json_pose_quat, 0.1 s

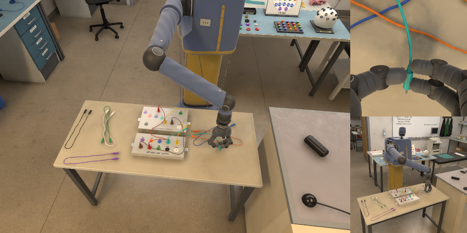R 810 33 38, 12 2 -99, -13 99 0, 3, tips 0 -14 158, 15 11 160, -15 13 160. Base. Camera 1591 -227 1249, -64 -1 -77, -1 100 0
{"arm": {"position": [0.810, 0.033, 0.038], "rotation": [0.062, -0.066, 0.996, 0.006], "gripper": 0.003, "thumb": [0.000, -0.014, 0.158], "index": [0.015, 0.011, 0.160], "middle": [-0.015, 0.013, 0.160]}, "base": [0.000, 0.000, 0.000]}

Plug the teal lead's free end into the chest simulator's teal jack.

{"arm": {"position": [0.810, 0.033, 0.041], "gripper": 0.000, "thumb": [0.000, -0.008, 0.155], "index": [0.015, 0.008, 0.158], "middle": [-0.015, 0.007, 0.157]}}
